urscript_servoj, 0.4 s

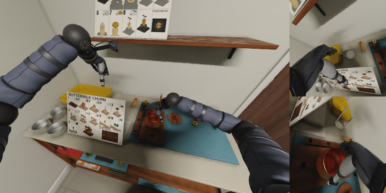R joints 56 45 -63 105 58 -62 15, 552 -139 130, 0 -2 -100, 77 63 -2, 96, tips 15 -21 119, 21 113 119, 4 114 121, -12 115 117, -28 110 98. L joints 93 29 -63 90 60 -98 51, 616 125 405, 0 0 -100, -100 0 0, 96, tips 15 12 123, 21 -106 124, 4 -106 125, -13 -107 122, -28 -104 102. Torso joints 705. Base. Camera 135 -13 648, 77 -12 -63, -15 -99 0
servoj([0.9779, 0.7878, -1.0977, 1.8314, 1.0132, -1.0887, 0.2605]) # right
rq_move(0) # right
set_thumb([0.015, -0.021, 0.119]) # right
set_index([0.021, 0.113, 0.119]) # right
set_middle([0.004, 0.114, 0.121]) # right
set_ring([-0.012, 0.115, 0.117]) # right
set_little([-0.028, 0.110, 0.098]) # right
servoj([1.6232, 0.5088, -1.0942, 1.5670, 1.0553, -1.7080, 0.8975]) # left
rq_move(0) # left
set_thumb([0.015, 0.012, 0.123]) # left
set_index([0.021, -0.106, 0.124]) # left
set_middle([0.004, -0.106, 0.125]) # left
set_ring([-0.013, -0.107, 0.122]) # left
set_little([-0.028, -0.104, 0.102]) # left
set_torso([0.705])
set_base([0.000, 0.000, 0.0000])

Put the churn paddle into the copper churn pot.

servoj([0.9939, 0.7873, -1.1021, 1.8277, 1.0211, -1.0913, 0.2704]) # right
set_thumb([0.015, -0.021, 0.118]) # right
set_index([0.021, 0.114, 0.120]) # right
set_middle([0.004, 0.114, 0.120]) # right
set_little([-0.028, 0.112, 0.096]) # right
set_base([0.000, 0.000, -0.0001])
